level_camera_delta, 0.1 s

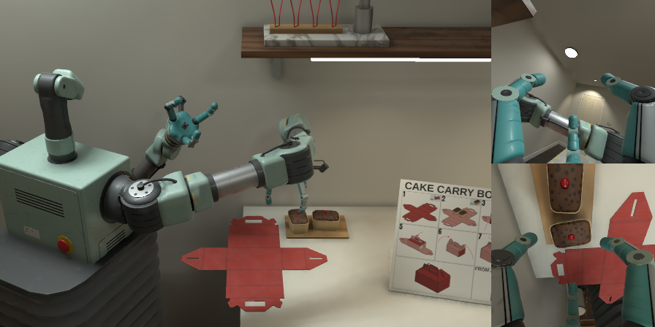R 137 996 1587, 0 100 -2, -54 -2 -84, 111, tips 0 -68 147, 47 27 147, -59 34 147. L -129 654 1465, 42 -68 -60, -80 -59 10, 94, tips 0 55 147, 48 -27 146, -48 -27 147. Base. Camera 1102, 0 48 88, 100 0 0

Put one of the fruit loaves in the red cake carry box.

R534502502503482499488t500510500i500500500m509495500 L499500500500500500501t500501499i500500500m500500500 B500500500
